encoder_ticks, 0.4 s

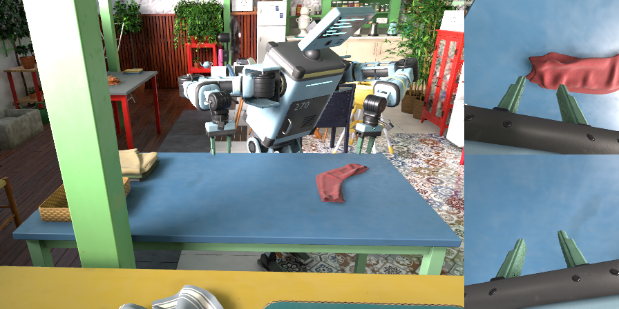R joints 117 135 -91 134 89 -89 17, 160 -545 129, 1 -1 -100, -30 -95 0, 52. L joints 127 19 -111 107 -84 63 -103, 430 17 81, -2 -13 -99, -14 -98 13, 51. Torso joints 409. Base. Camera 1285 -1256 663, -76 52 -38, 57 82 -2
3376,3579,1015,3572,3060,1035,2242,52,3489,2261,788,3268,1094,2766,880,51,409,0,0,2048

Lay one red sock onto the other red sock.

3376,3579,1015,3572,3060,1035,2243,52,3460,2237,768,3252,1058,2753,898,51,409,0,0,2048
